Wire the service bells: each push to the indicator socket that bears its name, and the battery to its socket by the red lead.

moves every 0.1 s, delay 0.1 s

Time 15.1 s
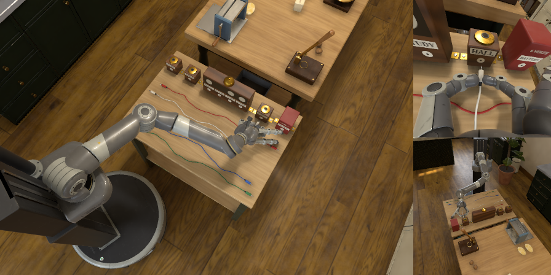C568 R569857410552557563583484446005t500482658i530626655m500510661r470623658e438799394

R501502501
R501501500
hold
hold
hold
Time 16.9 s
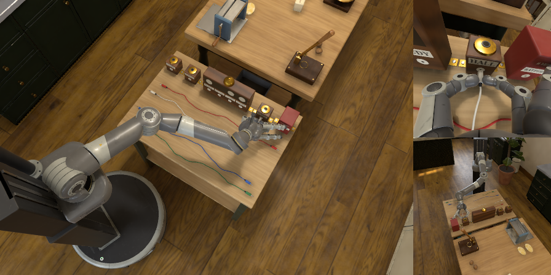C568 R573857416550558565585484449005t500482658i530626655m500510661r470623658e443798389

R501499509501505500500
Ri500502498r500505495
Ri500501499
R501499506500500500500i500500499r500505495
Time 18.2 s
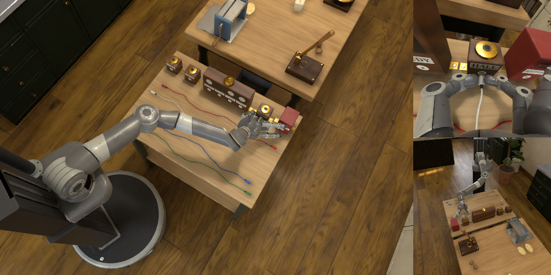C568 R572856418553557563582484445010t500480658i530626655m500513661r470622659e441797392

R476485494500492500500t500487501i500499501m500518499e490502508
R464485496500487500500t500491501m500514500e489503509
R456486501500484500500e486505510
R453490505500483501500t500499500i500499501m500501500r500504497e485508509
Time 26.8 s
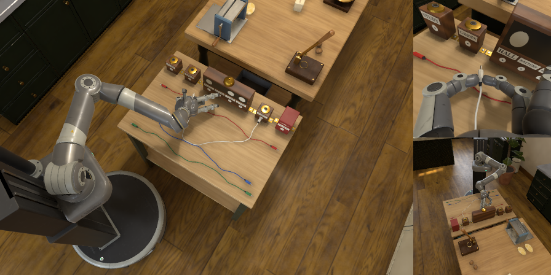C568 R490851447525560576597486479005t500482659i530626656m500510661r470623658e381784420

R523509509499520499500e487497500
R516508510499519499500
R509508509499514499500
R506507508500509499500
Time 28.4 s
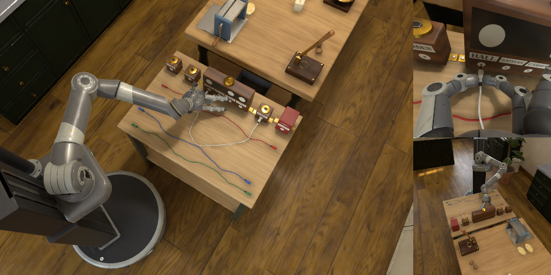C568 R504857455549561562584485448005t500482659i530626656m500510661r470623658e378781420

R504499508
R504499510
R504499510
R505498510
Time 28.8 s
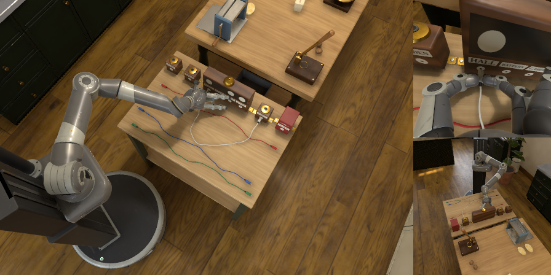C568 R506857457549561562584484448005t500482658i530626656m500510661r470623658e380780420

R505499511
R504499508501502499500i500502498
R504499508501503500500i500504495
hold
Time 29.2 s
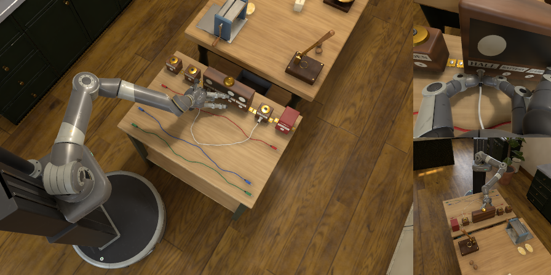C568 R507857459551561561583484446005t500482658i530627654m500510661r470623658e379779420

Ri500501499
Ri500502498
Ri500502498
Rt500514492i500500499m500477485r500502498
R502499506t500505498i500500501m500491496r500501499
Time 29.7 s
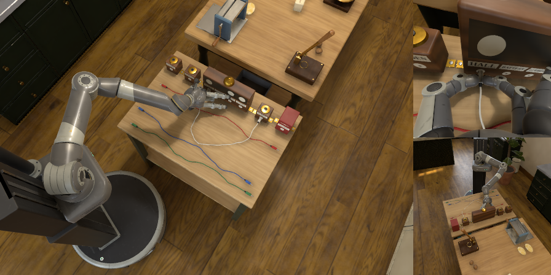C568 R507857459551562560582485446005t500482658i530627655m500510661r470623658e379779420

R501499504t500499500m500501500r500501500
R500498502t500498500i500502498m500502500r500501500
R499498499t500496500i500502498m500504500
R499493495500501499500t500495500m500505500
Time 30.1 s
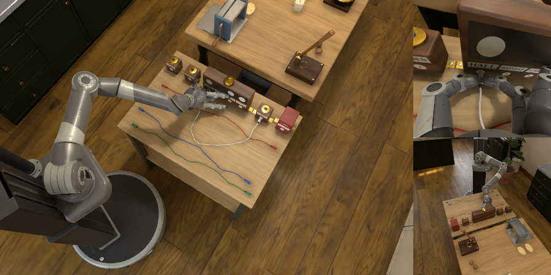C568 R507857459552561560582485445006t500481658i530623658m500510661r470623658e379779421

R501488490499503499500t500489500i500505495m500514500
R510485480500508500500t500486500i500503497m500518500r500501499e497490501
R521485471500514500500t500490500r500501499e502491501
R529488466500517499500i500503497e505492500
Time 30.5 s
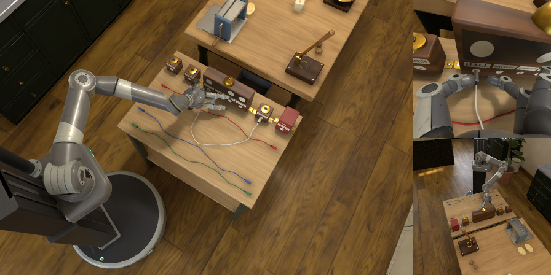C568 R510852452557561555577484438033t500470658i530623659m500526661r470623658e378775421

R533490465500518498500
R535495464500519499500m500501499r500502498
R536497465500520499500
R535498466500520498500
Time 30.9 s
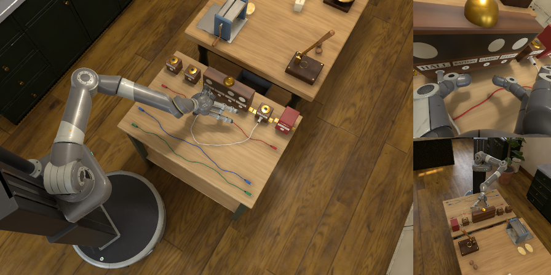C568 R523848438570560540559484421041t500466658i530622659m500531661r470623659e382772420

R536499467500519498500
R537500467500519499500t500501500r500503497
R538501467500520499500
R538502468500520498500
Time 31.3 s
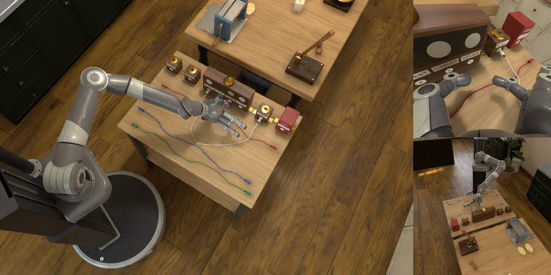C568 R541848421580558516530484406041t500467658i530623659m500531660r470622659e398766418

R538503468500519498500
R538504468499519499500
R539504469500519499500
R539504470501519499500e558486465
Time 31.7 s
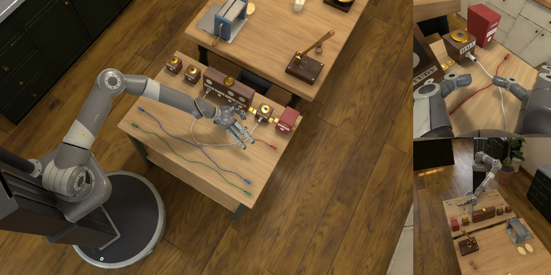C568 R555849407582557494505483402040t500467658i530623659m500531660r470622659e414759411

R538505470500519499500e554501465
R536508472500519499500e551513464
R533509475500518499500e548522463
R526508480500513499500e535522469
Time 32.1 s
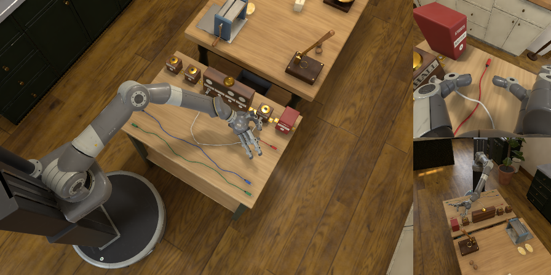C568 R572852394578555471476483404040t500467658i530623659m500531660r470622659e439758395

R517507486500508499500e524519477
R509505493e513511486
R504503497e506504494
R501501500500500500500
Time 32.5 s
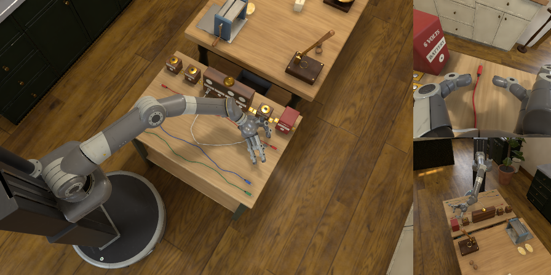C568 R581855387573554460462484409040t500467658i530623659m500531660r470622659e451766384

hold
hold
hold
R503502498t500505500i500502498m500496500r500502498
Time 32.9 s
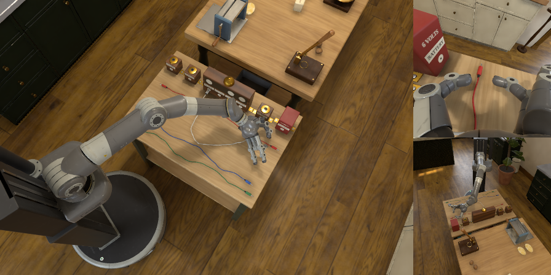C568 R581855387573554459462484409040t500467658i530623659m500531660r470622659e451767383

R508504497m500495500
R513509495t500505500
R516512494t500504500m500495500r500503497
R514516493501500499500m500495500
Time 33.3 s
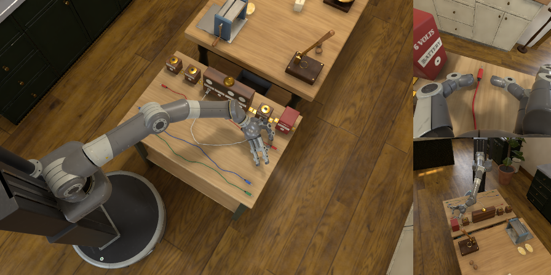C568 R585858385573555459462483409031t500472658i530622660m500526660r470621660e454771381

R510517495t500503500
R505512498m500495500
R502506500t500503499m500495500
Rt500504500e504502495
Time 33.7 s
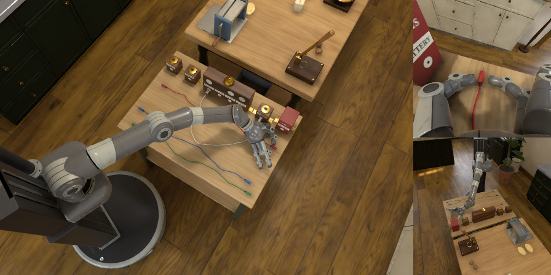C568 R589864384574554460461485409022t500475658i530621660m500520660r470621660e457782376

Rt500504500m500495501
Rt500504500m500495500
Rt500504499m500495500
Rt500505500m500495500
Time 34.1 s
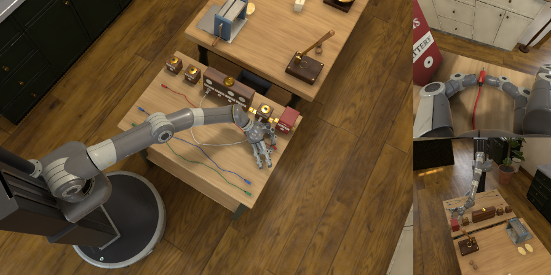C568 R589864384574554460461485409014t500478658i530621660m500515660r470621660e458782375

Rm500495500
Rt500504500m500495500
Rt500505500m500495500
Rt500503498m500495497
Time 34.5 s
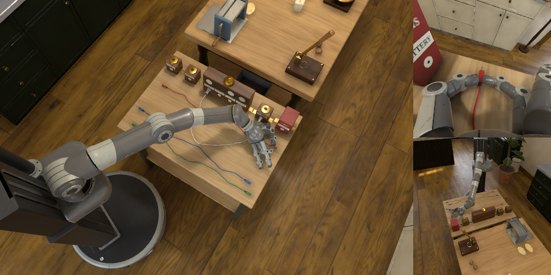C568 R589864384574554460461485409006t500482659i530621660m500511661r470621660e458782375

Rt500509494i500499500m500484489r500499500
Rt500515490i500496503m500475481r500496503
Rt500517489i500493505m500473479r500493506
Rt500518489i500494504m500471479r500492506
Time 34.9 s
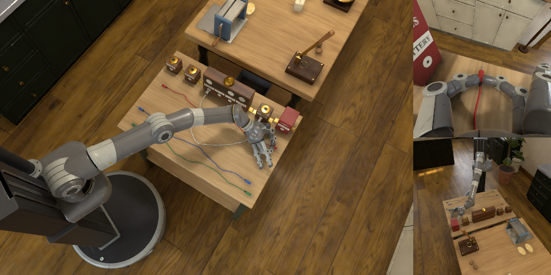C568 R589864384573554459461484409005t500483658i530615665m500511661r470618662e458782375

R500503501501500500500i500497502m500471478r500492506
Ri500499500r500492506
Rt500518488
Ri500507496r500507494
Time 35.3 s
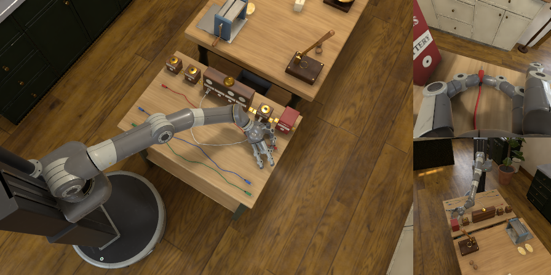C568 R588864384573554459461483409005t500483658i530605672m500511661r470617664e458782374

Ri500507496r500511490
Rr500511490
R500502500i500506495r500511490
Ri500509493r500506495
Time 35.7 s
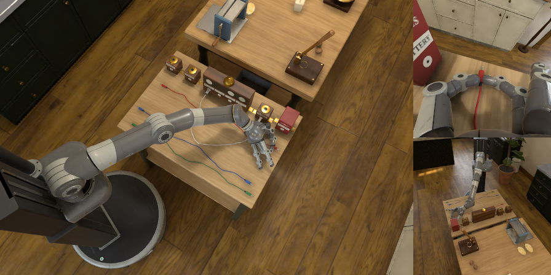C568 R589864384573554459461484409005t500483658i530610668m500511661r470625657e458782375

Ri500511491r500501499
Ri500513489
hold
hold
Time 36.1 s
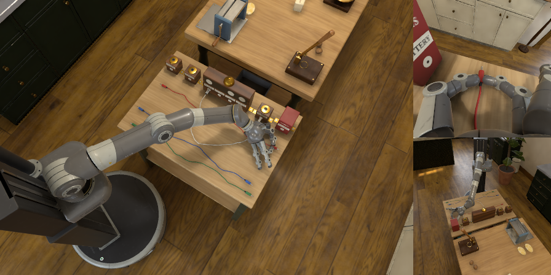C568 R589864384573554459461484409005t500483658i530624657m500511661r470625656e458782375

hold
R500501500
R500499500500499500500
R500496500500494500500
R500492500500488500500
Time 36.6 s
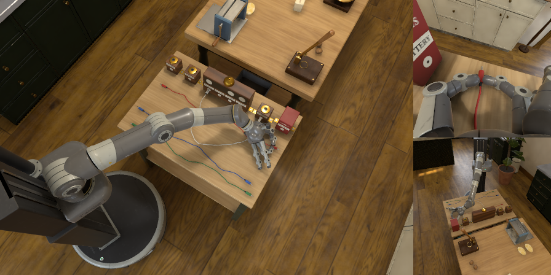C568 R589864384574554461463484408005t500483658i530626656m500511661r470625657e457778376

R500489500500484500500
R499490500500483501500e487470515
R499492500500485501500e487482516
R500493500500487500500
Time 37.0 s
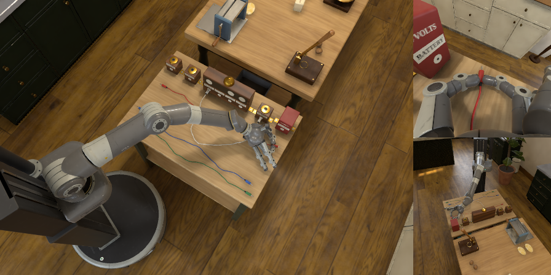C568 R589859384581555479486484402005t500483658i530626656m500511661r470625657e452765382

R500495500500488500500
R499499498500491501500
R499497500500493501500
R501496502500494500500
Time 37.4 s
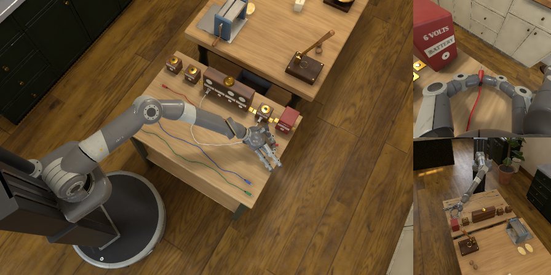C568 R589858384583555492501484401005t500483658i530626656m500511661r470625657e446769389

R501495504500494499500
R501496503500494499500
R501497502500493500500
R502496502500489500500
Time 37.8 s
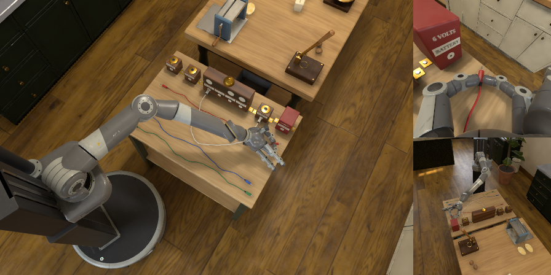C568 R589856385583555499510484402005t500483658i530626656m500511661r470625657e440780395

R503495504500484500500
R503495506500481500500
R504497506500481499500
R504499506500481500500
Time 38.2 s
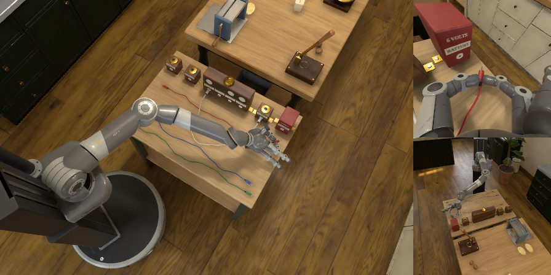C568 R590854388580556520534484408005t500483658i530626656m500511661r470625657e442790393

R505501506501481500500
R505502505501481500500
R505504505500481500500
R505504505500481501500
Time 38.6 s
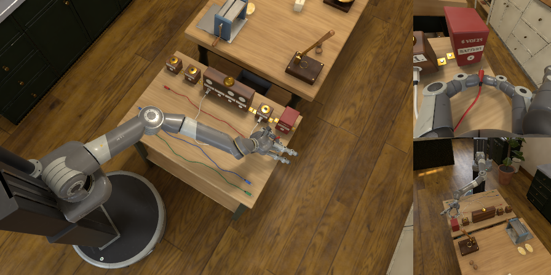C568 R592854391573556539556484419005t500483658i530626656m500511661r470625657e448792386

R506505505501481501500
R506504503501481500500
R504504502500482500500
R503503501500486501500
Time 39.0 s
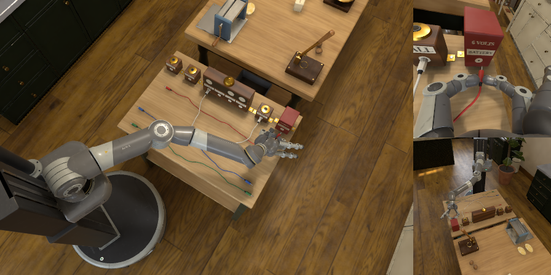C568 R594856394557557560579484441005t500483658i530626656m500511661r470625657e461795365

R502501500501491501500
R501500500501495500500
hold
hold
